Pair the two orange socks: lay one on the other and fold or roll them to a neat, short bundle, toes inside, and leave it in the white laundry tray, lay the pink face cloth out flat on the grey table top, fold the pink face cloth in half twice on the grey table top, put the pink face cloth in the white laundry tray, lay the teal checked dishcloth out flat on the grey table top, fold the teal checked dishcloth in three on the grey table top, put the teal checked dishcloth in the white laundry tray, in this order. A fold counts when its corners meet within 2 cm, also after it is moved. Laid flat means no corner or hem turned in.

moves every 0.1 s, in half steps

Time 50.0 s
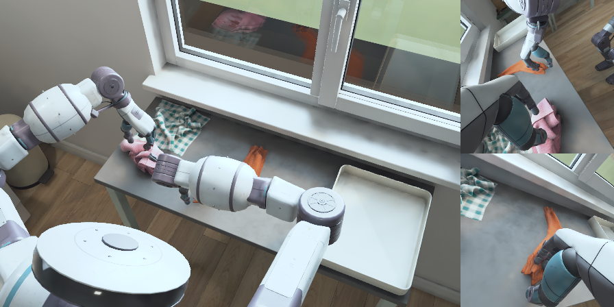C553 R457823448488599491580515558050t522523653i530593655m506593655e546754389 L408796486476597507407475528019t521469653i523414654m509446593e316748421

R508508479499484503500
R514508463498470501500m500500499
R520508451498462501500
R520508447498460501500i500501500m500501500
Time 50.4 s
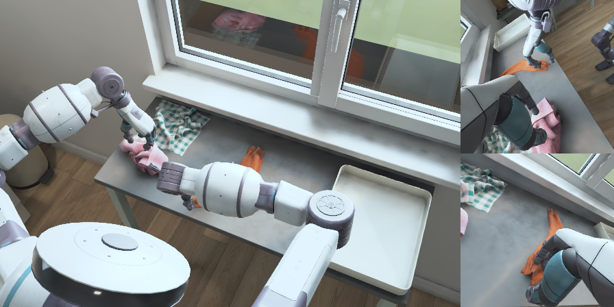C553 R459823442489599490569515571049t522523653i530592654m506593654e553753385 L408796486476597507407475528019t521469653i523414654m509446593e315748421

R522508446498460501500
R520508447498460501500
R520508447496458502500
R522506446496458502500
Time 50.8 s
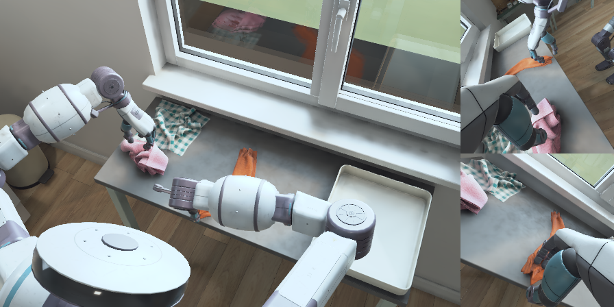C553 R463823432493599488546514588050t522523653i530594654m506593654e564751377 L408796486476597507407475528019t521469653i523414654m509446593e315748421

R522506446496458502500
R520506447496460502500m500501501
R519506450496462500500i499500501
R517506459497470499500
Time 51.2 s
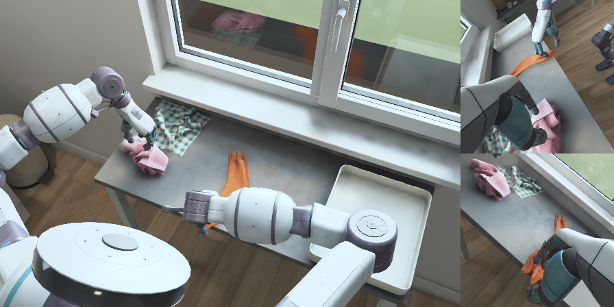C553 R467823422497599486520514597051t522523653i530594655m506594655e574749368 L408796486476597507407475528019t521469653i523414654m509446593e316748421

R509506476498482501500
R504506489496494502500i500499500
Ri500498500m499500500
hold
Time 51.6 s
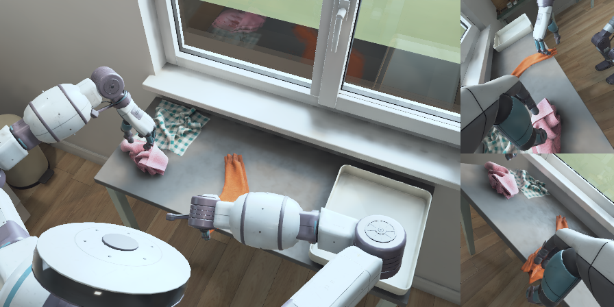C553 R468822419498599486513514598051t522523653i529594655m506594655e577749365 L408796486476597507407475528019t521469653i523414654m509446593e316748421

R500498500500500500500
R499488498502500499500
R500480496506500499500i501498499
R499484492519500498500i501500499m501500500
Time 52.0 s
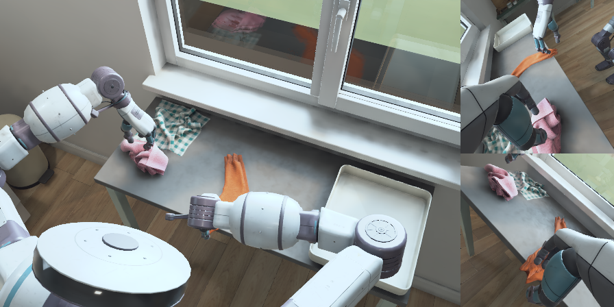C553 R468820419498599488513512598050t522523653i529592655m505594655e577748365 L408796486476597507407475528019t521469653i523414654m509446593e316748421

R495494489531500497500
R492504486538498496500i500501500e501524493
R492508486540498497500e499532492
R492512488540500497500e497540493
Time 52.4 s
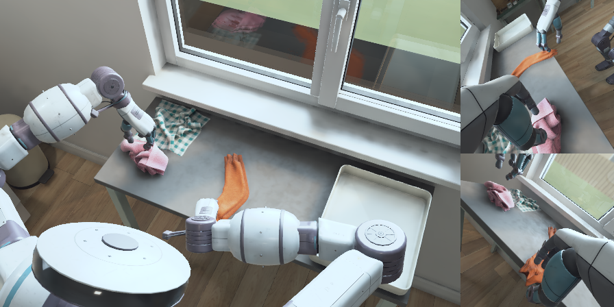C553 R467820418500599513512488599050t522523653i530593654m506594655e577752364 L408795486476597507407475528019t521469653i523414654m509446593e316748421

R492516488540502497500e493550494
R493516490540502497500e489554494
R493516490541502499500e489554494
R496518491541504499500e485554496
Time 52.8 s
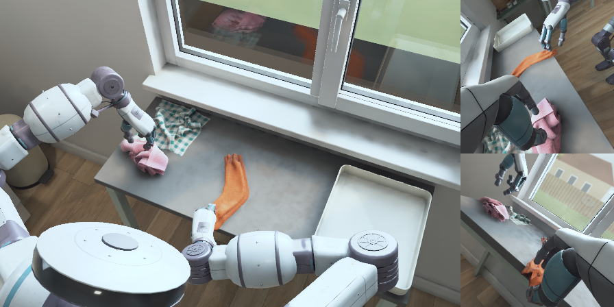C553 R466822417501592540513460591050t522523653i530593654m506594655e576763362 L408796486476597507407475528019t521469653i523414654m509446593e316748421

R497520493540504497500e481556498
R497522493540504497500e477556497
R498522495540506497500e478570486
R499522498540506497500e483592462
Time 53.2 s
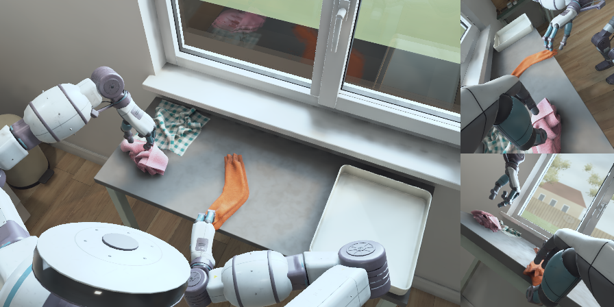C553 R465825416504577564515437576050t522523653i530593654m506594655e572774361 L408796486476597507407475528019t521469653i523414654m509446593e316748421

R501526502540508497500t500501500i500499500m500498500e487608442
R504526505540508497500t500505500i500496500m500494500e485608432
R507524510540508497500i500496500e484598430
R509520520538506496500t500505500i500496500m500494500e486578440
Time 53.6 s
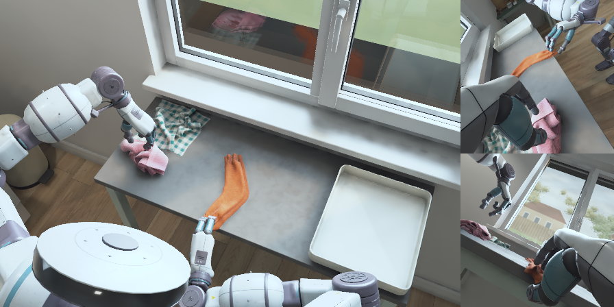C553 R466828418509557582518418555043t522526653i530590654m506589655e569795349 L408796486476597507407475528019t521469653i523414654m509446593e316748421

R512514527531506497500t500504500i500496500m500494500e487558453
R510506522519504498500t500504500i500496500m500494500e492538464
R504500509t500504500i500496500m500494500e497524473
R500496500t500504500i500496500m500494500e500512485
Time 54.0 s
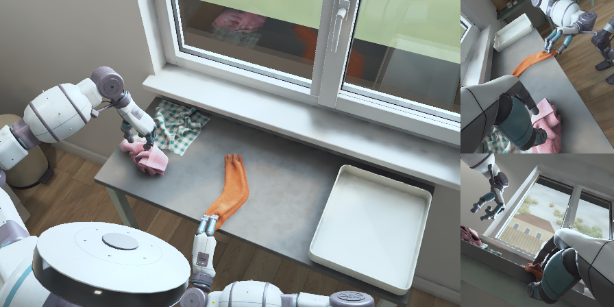C553 R467829422512544589518411542032t522531653i530585654m506582655e567804341 L408796486476597507407475528019t521469653i523414654m509446593e316748421

Rt500505500i500496500m500494500
R499496498t499505500i500496500m500494499
R499496498t499505500i500496500m500494499
R499496498t500505500i500496500m500494499
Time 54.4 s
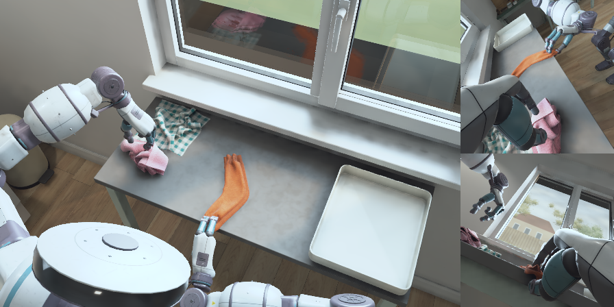C553 R467828422512544589518411542021t521536653i530580654m506576655e567804340 L408796486476597507407475528019t521469653i523414654m509446593e316748421

R499498498t500502500i500496500m500494500
R499498498t500500499i500496500m500494499
R499498498i500496500m500493499
R499496498i500496500m500498499
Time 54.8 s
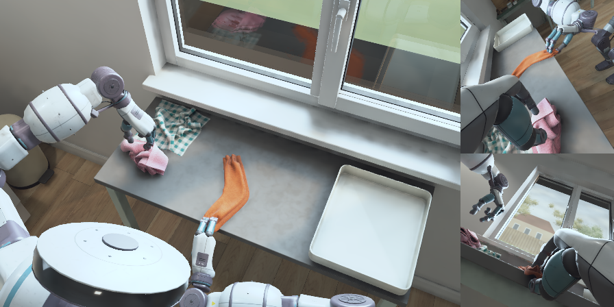C553 R467827421512544589518411542016t521538653i530575654m506572655e567804340 L408796486476597507407475528019t521469653i523414654m509446593e316748421

Rt500499500i500495500
R499498498i500495500
R499496498i500495500
R499496498i500495500
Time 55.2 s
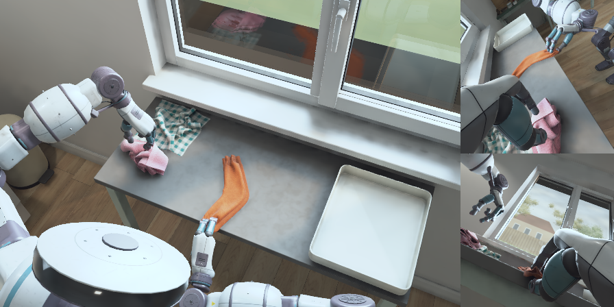C553 R467827421512544589518411542013t521537653i530570655m506572655e567804340 L408796486476597507407475528019t521469653i523414654m509446593e316748421

R499496498i500495500
R499496498i500494500
R499496498i500494500
R499498498t500502500i500498499m500499500
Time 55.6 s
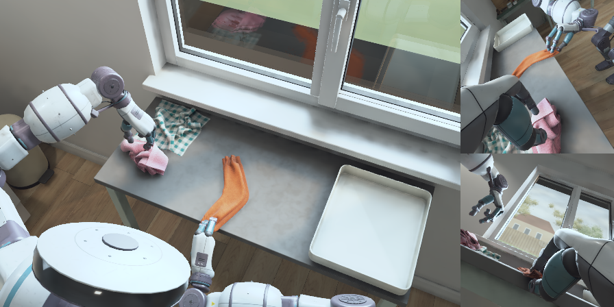C553 R467826421512544589518411542011t521537653i530564655m506571655e567804340 L408796486476597507407475528019t521469653i523414654m509446593e316748421

Rt500507499i500496498m500497499
Rt500503501m500497500
Rt500505500m500495500
Rt500501500m500495500
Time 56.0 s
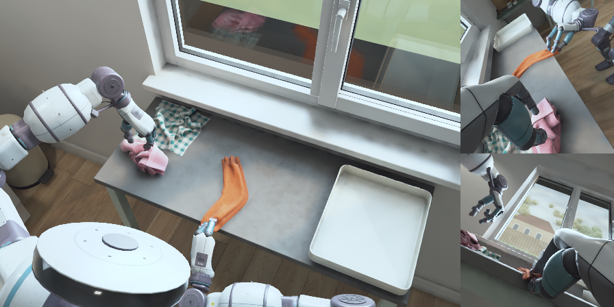C553 R467826421512544589518411542005t521538654i530559654m506568655e567804340 L408796486476597507407475528019t521469653i523414654m509446593e316748421

R500500500m500495500
Rm500494500
Rt501507499i500500501m500499499
Rt501513498i500497499m500498498
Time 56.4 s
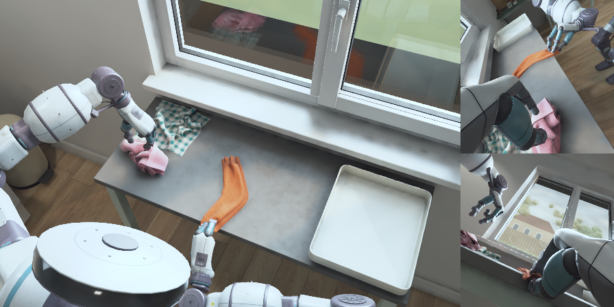C553 R467826420512544589518411542004t521537654i530559654m506564656e567804340 L408796486476597507407475528019t521469653i523414654m509446593e316748421

Rt502518496i499493497m500496497
Rt502517495i499490496
Rm501494497
R501488502495498504500
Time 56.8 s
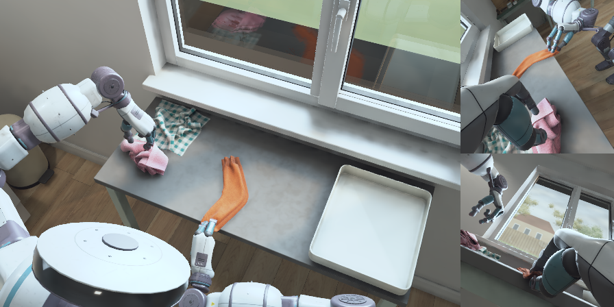C553 R467826420512544589518411542001t521542653i530562655m506565655e567804340 L408796486476597507407475528019t521469653i523414654m509446593e316748421

R505470506490494511500e521474502
R510456513479494516500e532460503
R516452521472494520500e535454504
R519454527467496519500e530456504
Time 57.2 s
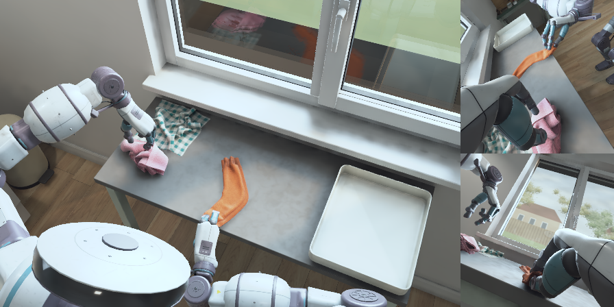C553 R469818423503559581526421556000t521542653i530562655m506563654e573798340 L408796486476597507407475528019t521469653i523414654m509446593e316748421

R519458531466498518500e526454510
R519460533465500516500e524452513
R520462535464500517500e521452517
R522466534464500517500e521450517
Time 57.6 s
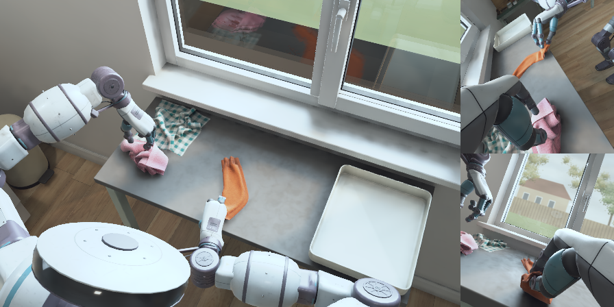C553 R472811430495577564533441573000t521542653i530562655m506563654e578788343 L408796486476597507407475528019t521469653i523414654m509446593e316748421

R521470532464500517500e520450515
R521476532465500516500e517452514
R519480533465500516500e515454513
R519486533464500517500e513458514
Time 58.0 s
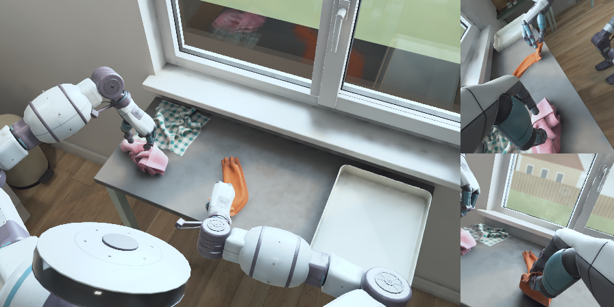C553 R476807436485589543539465585000t521542653i530561655m506563653e581779345 L408796486476597507407475528019t521469653i523414654m509446593e316748421

R519492533464500517500e510460513
R520500530464500517500e508466512
R521504532465500516500e505470511
R519510531464500517500e502478510
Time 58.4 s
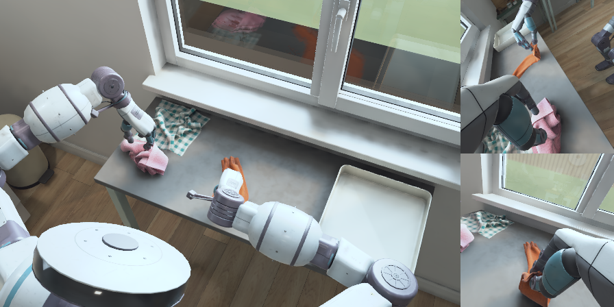C553 R480808441475595520541492591000t521542653i530561655m506563653e583772348 L408796486476597507407475528019t521469653i523414654m509446593e316748421

R519514531464500517500e499484512
R518518529464500517500e496486515
R518522529465500516500e494490516
R519524531465500516500m500497499e489490520
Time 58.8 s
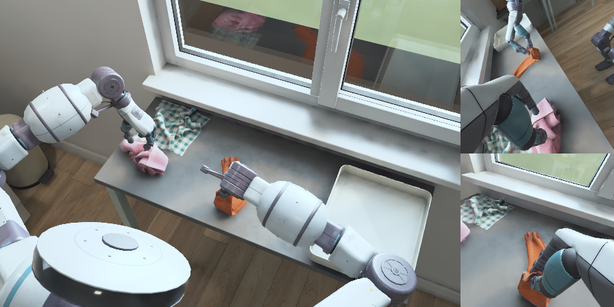C553 R483812446464593496540520589000t521542653i530561654m506563653e582769351 L408796486476597507407475528019t521469653i523414654m509446593e316748421

R519528531465500516500
R518534529465500516500
R517536527467500515500
R513528518478500510500
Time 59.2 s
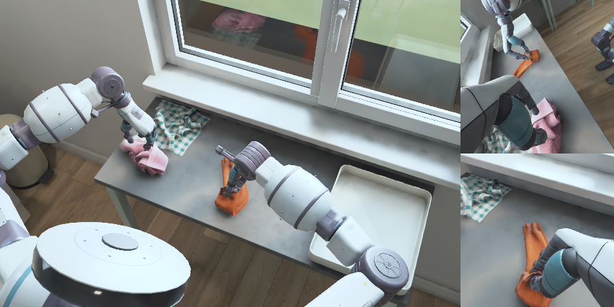C553 R486818451454585474537545582000t521542653i530561654m506562654e579769355 L408796486476597507407475528019t521469653i523414654m509446593e316748421

R506514508491500504500
hold
R500498500
R500500500500502500500
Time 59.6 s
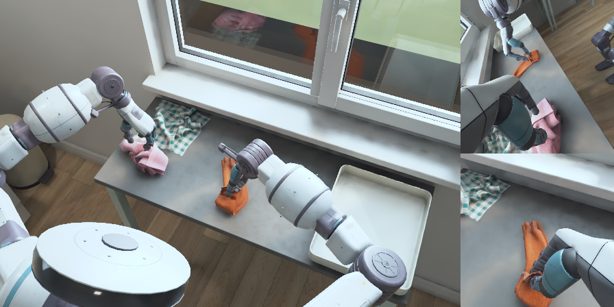C553 R486819451454584472536546581000t521542653i530561654m506562654e578770356 L408795486476597507407475528019t521469653i523414654m509446593e316748421

hold
R500500500500500500500
hold
hold
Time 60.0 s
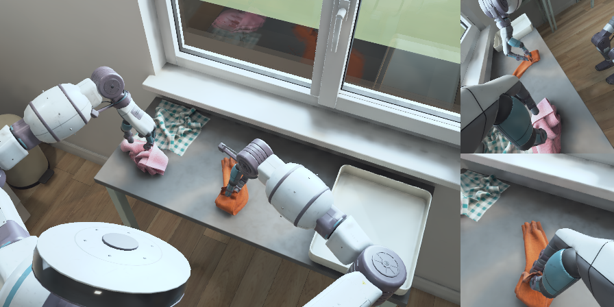C553 R486819451453584472536547581000t521542653i530561654m506562654e578770356 L408796486476597507407475528019t521469653i523414654m509446593e316748421

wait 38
Rt502513496i499493497m500499499
R501498502t501504498i500505500m500508500
R501496502t501494500i500517502m500517501
R501496502t501489501i500521501m500513500
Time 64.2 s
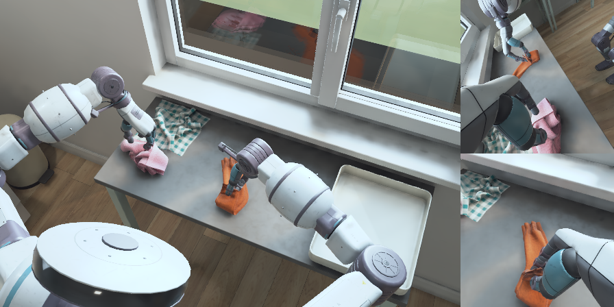C553 R486819452453584472536547581012t521541653i530571655m506574654e578770356 L408796486476597507407475528019t521469653i523414654m509446593e316748421

R501496502t500488501i500519500m500514501
R501496502i500509499
R501496502t500498500
R501496502
